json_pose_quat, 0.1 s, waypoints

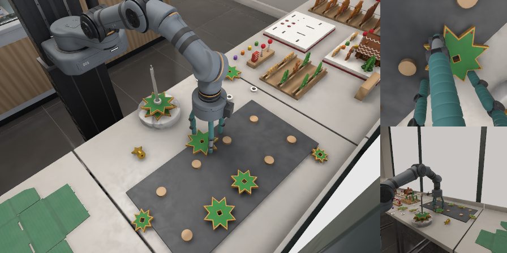R 688 105 20, 0 0 -100, -16 -99 0, 88. Base. Camera 1048 -294 725, -48 42 -77, 69 72 -3
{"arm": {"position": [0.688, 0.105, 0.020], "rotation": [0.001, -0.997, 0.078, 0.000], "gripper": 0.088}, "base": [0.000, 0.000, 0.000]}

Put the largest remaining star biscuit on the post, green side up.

{"arm": {"position": [0.685, 0.104, 0.047], "rotation": [-0.003, -0.997, 0.078, -0.003], "gripper": 0.085}, "base": [0.000, -0.001, 0.000]}
